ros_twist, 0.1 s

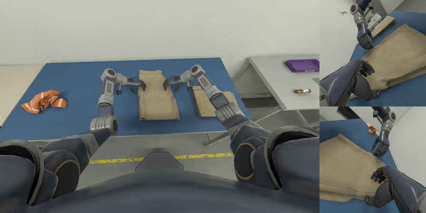R 602 -109 269, 10 14 -99, 20 97 16, 52, tips 15 13 124, 21 80 125, 4 80 125, -12 81 122, -28 83 109. L 602 123 269, 11 -14 -98, -23 96 -16, 52, tips 15 -13 124, 21 -80 125, 4 -81 125, -12 -81 122, -27 -83 109. Base. Head -3 60. Camera 101 -4 905, 49 -2 -87, -5 -100 0

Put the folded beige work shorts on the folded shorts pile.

right_twist: {linear: {x: -0.004, y: -0.007, z: -0.044}, angular: {x: -0.04, y: 0.01, z: 0.00}}
right_gripper: {position: 0.052}
right_thumb: {thumb_x: 0.000, thumb_y: 0.000, thumb_z: 0.000}
right_index: {index_x: 0.000, index_y: 0.000, index_z: 0.000}
right_middle: {middle_x: 0.000, middle_y: 0.000, middle_z: 0.000}
right_ring: {ring_x: 0.000, ring_y: 0.000, ring_z: 0.000}
right_little: {little_x: 0.000, little_y: 0.000, little_z: 0.000}
left_twist: {linear: {x: -0.001, y: -0.005, z: -0.044}, angular: {x: 0.05, y: 0.04, z: 0.00}}
left_gripper: {position: 0.051}
left_thumb: {thumb_x: 0.000, thumb_y: 0.000, thumb_z: 0.000}
left_index: {index_x: 0.000, index_y: 0.000, index_z: 0.000}
left_middle: {middle_x: 0.000, middle_y: 0.000, middle_z: 0.000}
left_ring: {ring_x: 0.000, ring_y: 0.000, ring_z: 0.000}
left_little: {little_x: 0.000, little_y: 0.000, little_z: 0.000}
cmd_vel: {linear: {x: 0.000, y: 0.000}, angular: {z: 0.00}}
head: {pan: 0.00, tilt: 0.00}
